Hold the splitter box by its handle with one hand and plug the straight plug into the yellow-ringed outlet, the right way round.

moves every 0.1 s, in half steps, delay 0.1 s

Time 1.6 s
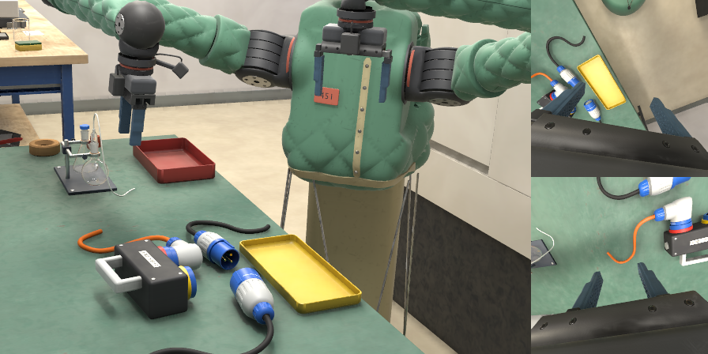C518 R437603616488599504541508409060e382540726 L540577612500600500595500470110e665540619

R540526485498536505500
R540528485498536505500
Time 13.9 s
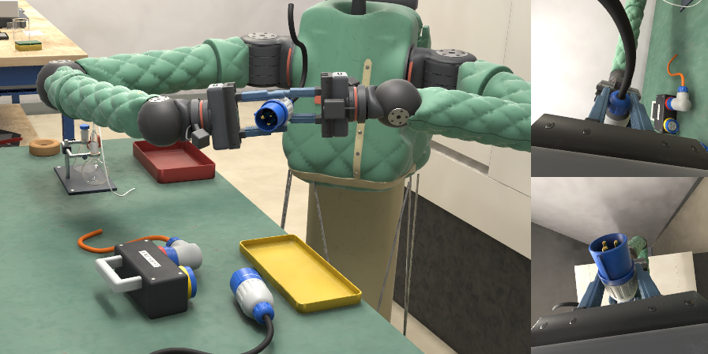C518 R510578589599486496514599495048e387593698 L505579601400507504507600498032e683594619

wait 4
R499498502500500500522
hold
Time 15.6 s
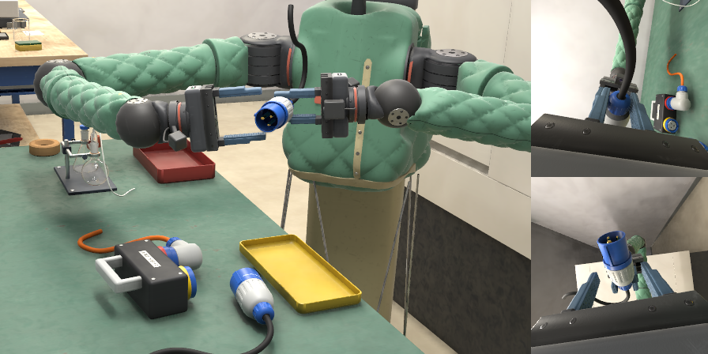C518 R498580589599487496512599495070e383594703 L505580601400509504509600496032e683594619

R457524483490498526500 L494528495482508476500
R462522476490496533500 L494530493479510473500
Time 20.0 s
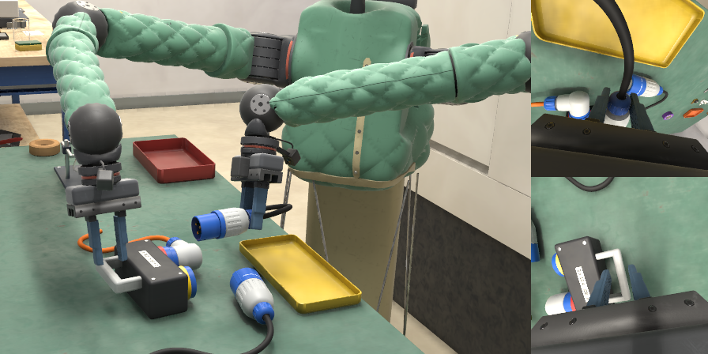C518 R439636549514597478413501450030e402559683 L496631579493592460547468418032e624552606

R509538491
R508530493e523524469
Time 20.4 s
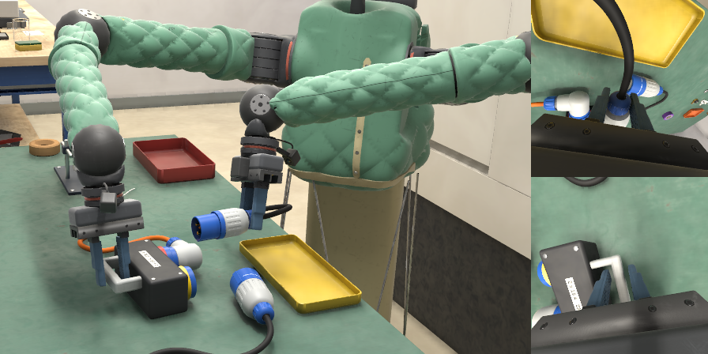C518 R441645547513597478413500450030e404562680 L496631579493592460547468418032e624552606

R502502501e514520480
Re513518482
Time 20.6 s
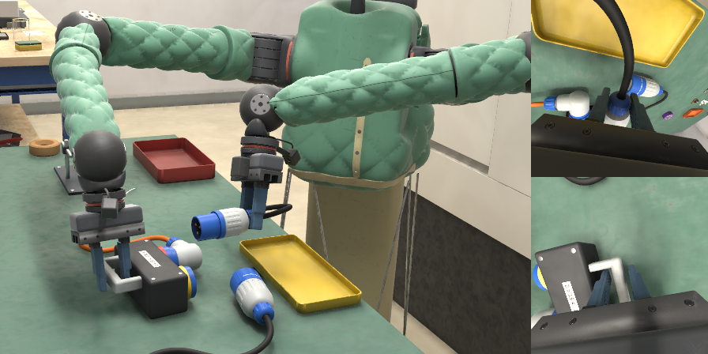C518 R441646546513597478413500450030e404563680 L496631579493591460547468418032e624552606

hold
R501498503499500502470
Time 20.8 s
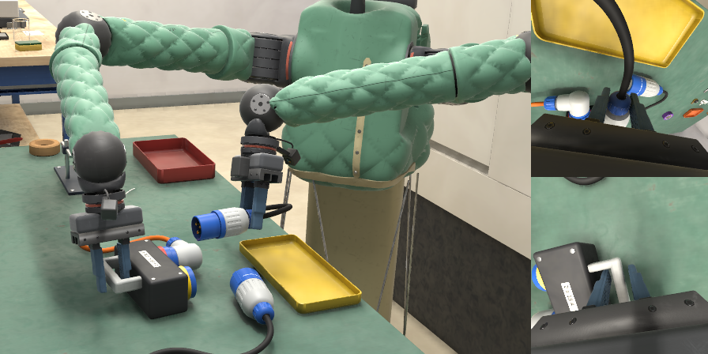C518 R441646546513597478413500450030e404563680 L496631579493591460547468418032e624552606

hold
hold
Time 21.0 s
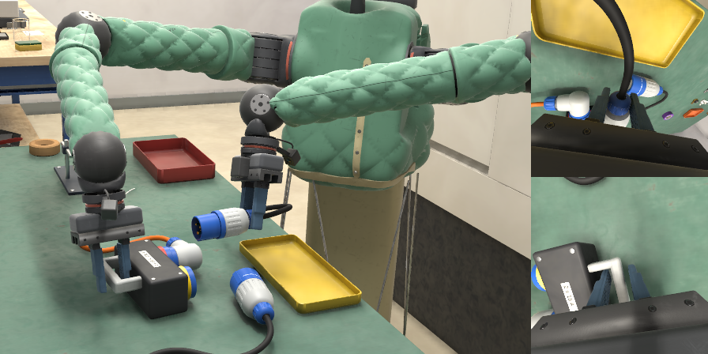C518 R441646546513597478413500450024e404563680 L496631579493592460547468418032e624552606

hold
hold
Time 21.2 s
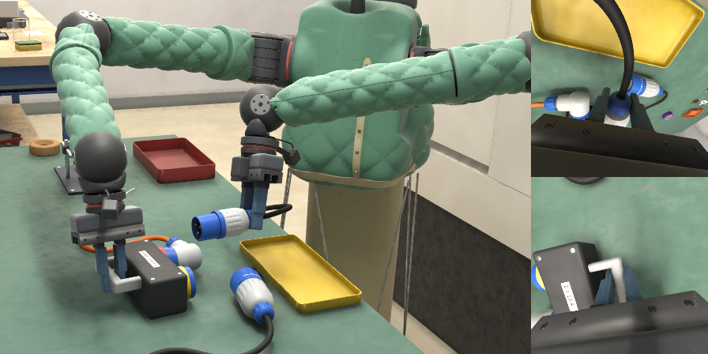C518 R441646546513597477413500450016e404563680 L496631579493592460547468418032e624552606

hold
R500496509500500500500 L504504502
R496496514 L502516501
R492496523 L502534501
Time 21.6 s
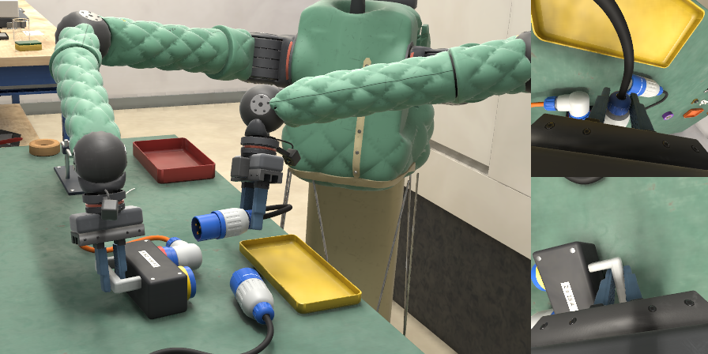C518 R441646547513597477413500450016e403563680 L496631579493592460547468418032e624552606

R489496530 L499546502
R489496528 L499554502
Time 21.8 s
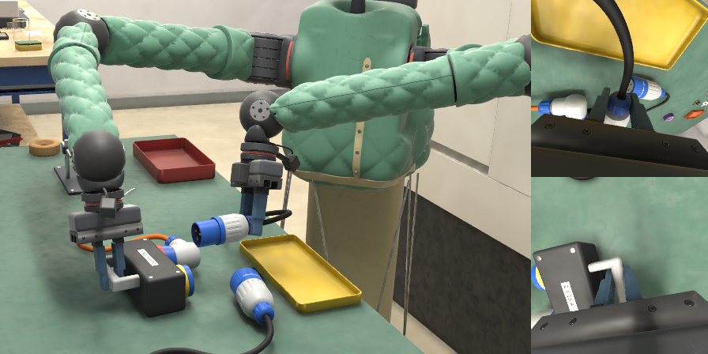C518 R440646549513597477413500451016e402562682 L496635579493591460547468418032e623554605

R492496518 L500554500
R499496508 L502548501
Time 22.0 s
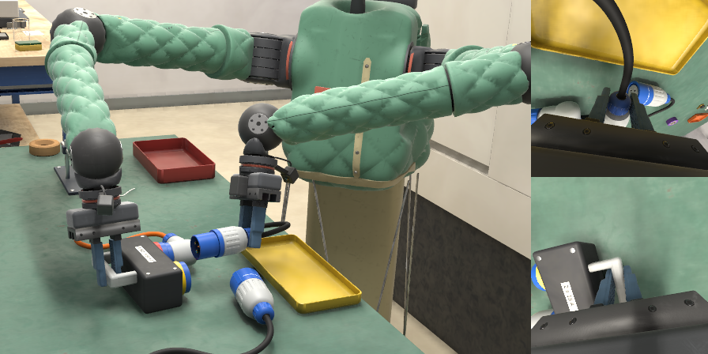C518 R438646552513597477413500450016e400562685 L496641579493592460547468418032e622558604

L502542501
L502528501500498500500
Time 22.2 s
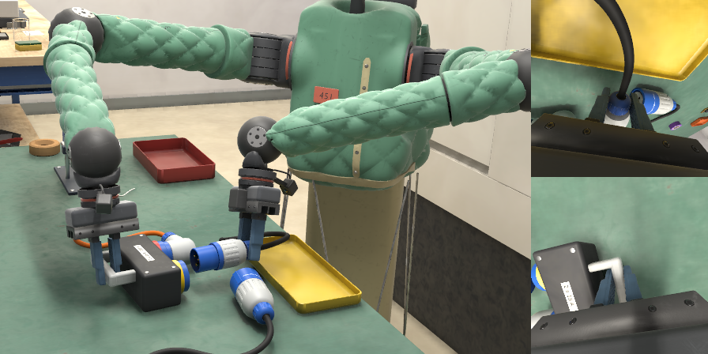C518 R437646553513597477413500450016e399562685 L495647579493592460547468418032e621561604

L504514502
L503504503
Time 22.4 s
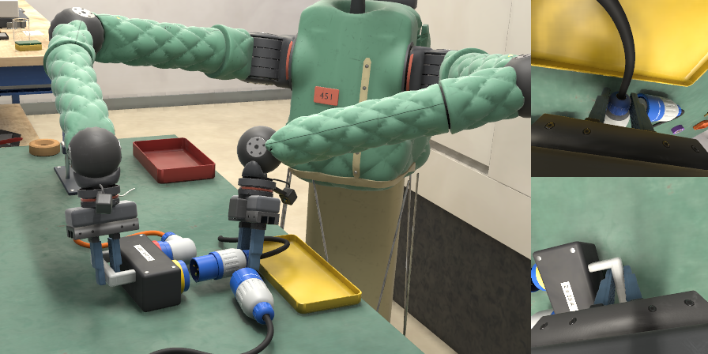C518 R437646553513597477413500450016e399562685 L495651579493592461548468418032e621563603

hold
hold
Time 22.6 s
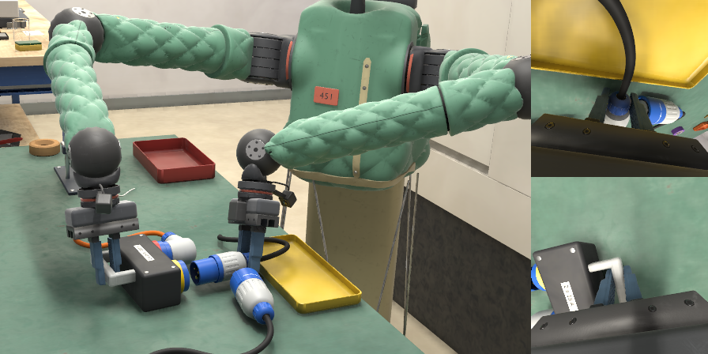C518 R437646553513597477413500450016e399562685 L495652579493592460548468418032e620563603

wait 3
L504496500
hold
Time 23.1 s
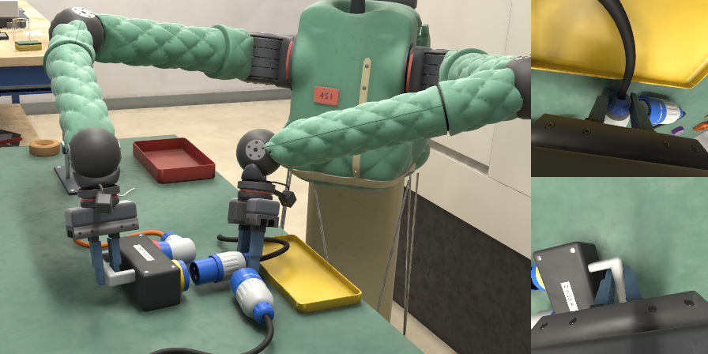C518 R437646553513597478413500450016e399562685 L495652579493592461548468418032e620563603

hold
hold
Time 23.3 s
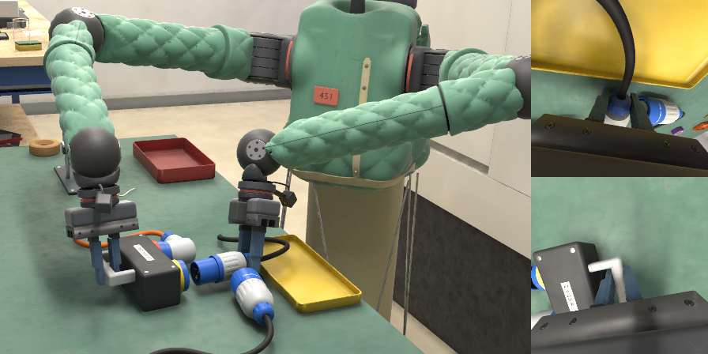C518 R437646553513597478413500450016e399562685 L496652579493592461548468418032e621563603

L498496499
L493496497499502502500
L488498492
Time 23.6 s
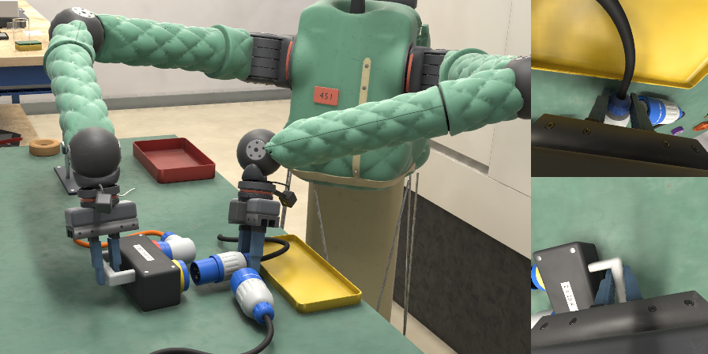C518 R437646553513597478413500450016e399562685 L495652579493592461548468418032e620563603

L484498491497502501500
L483496490
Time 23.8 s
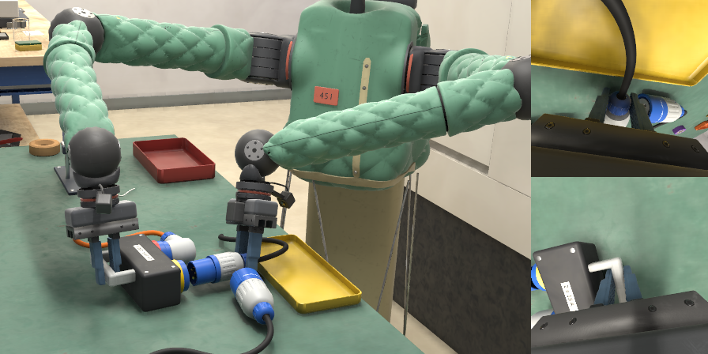C518 R437646553513597478413500450016e399562685 L494652578492592461547468418032e619564603

L484496491499500502500
L487496494
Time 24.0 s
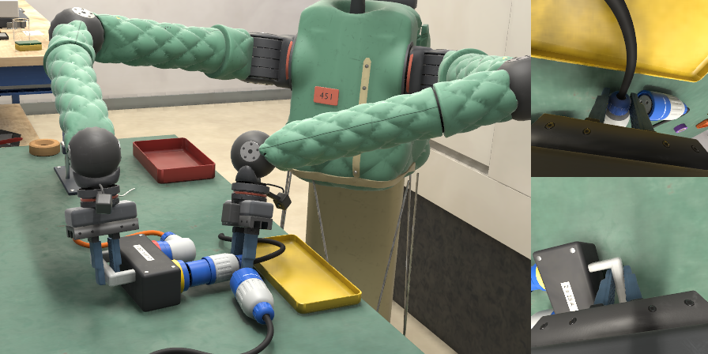C518 R437646553513597478413500450016e399562685 L492652576492591460547468418032e617564603

L489496495
L491496496
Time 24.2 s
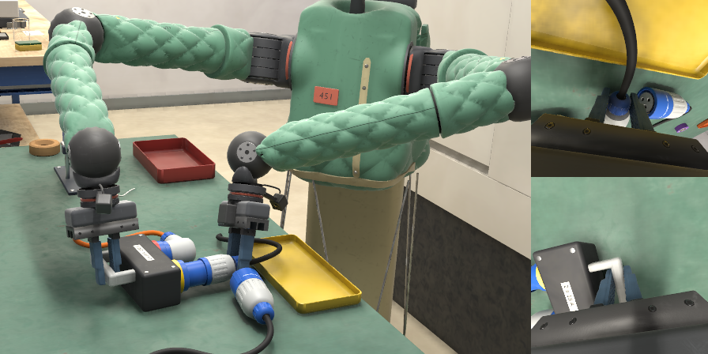C518 R437646553513597478413500450016e399562685 L490652576492591460547468418032e616565603

L496496498
L500496500
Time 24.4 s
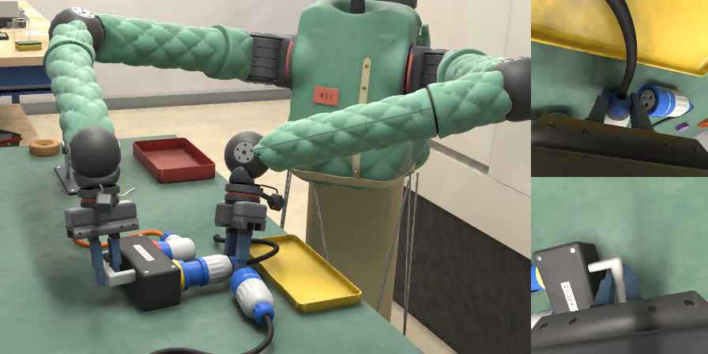C518 R437646553513597478413500450016e399562685 L489652575492591460547468418032e615565603

hold
hold
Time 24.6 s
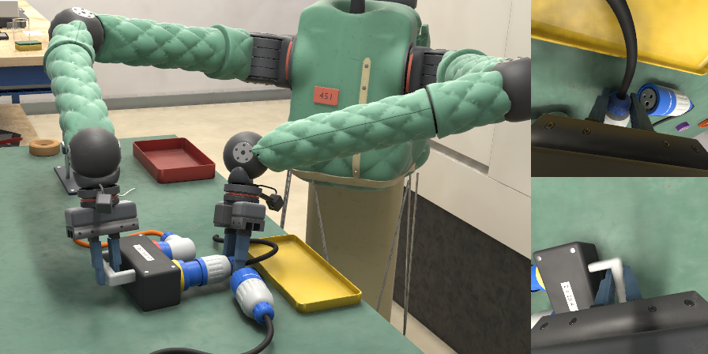C518 R437646553513597478413500450016e399562685 L489652575492591460547468418032e615565603

R504496502 L498496499
R505496502 L495494498
R509498504500498500500 L489494495499500502500
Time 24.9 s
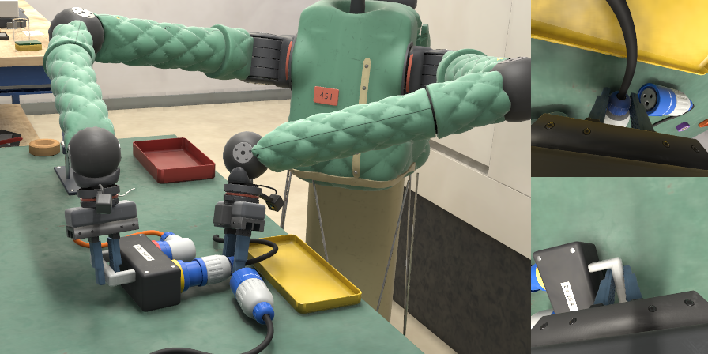C518 R437646553513597478413500450016e399562685 L488652575492591460547468418032e615565603

R511498505 L485494493
R516500507503496499500 L482494492497502503500
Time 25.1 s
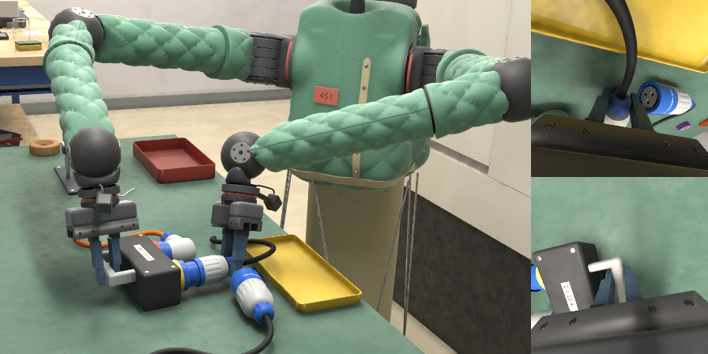C518 R437646553513597478413500450016e399562685 L488652574492591460547468418032e614565603

R523502508 L478492490
R526504510503496497500 L478492490498502505500
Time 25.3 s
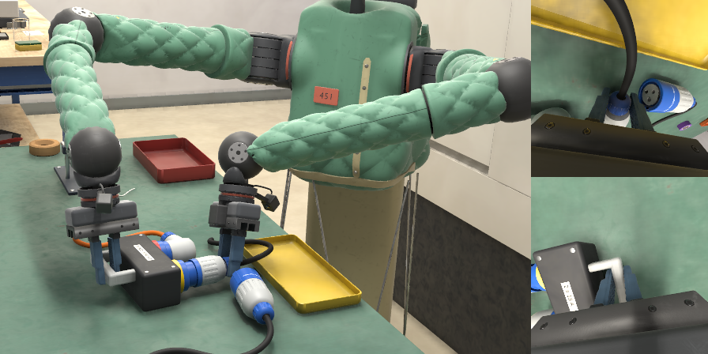C518 R437646553512597478413500450016e399562685 L486652573492591460547468418032e612565603

R531506510503494497500 L475492488
R533506510 L471492487
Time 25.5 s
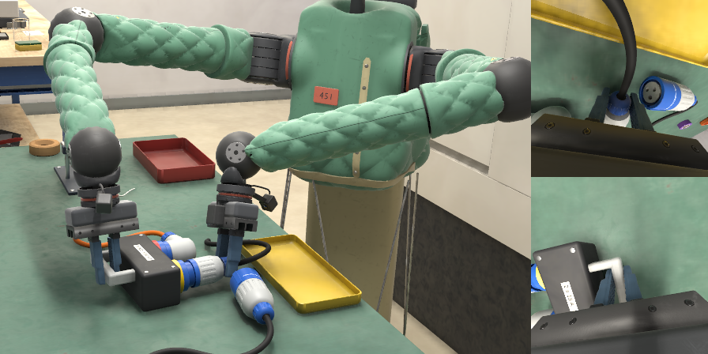C518 R437646553512597478413500450016e399562685 L486652573492591460547468418032e612565603

L469492486
R534506511 L469492486
